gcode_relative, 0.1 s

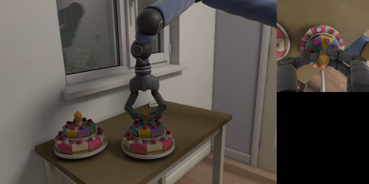R 760 1 125, -4 -1 -100, -98 -20 4, 17, tips 0 -21 158, 15 18 160, -15 19 160. Base. Camera 595 790 441, 23 -94 -25, -97 -23 -4

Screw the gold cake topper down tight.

G91 G1 X0.0 Y-0.5 Z0.4 A-0.1 B0.2 C-10.7 S2.2
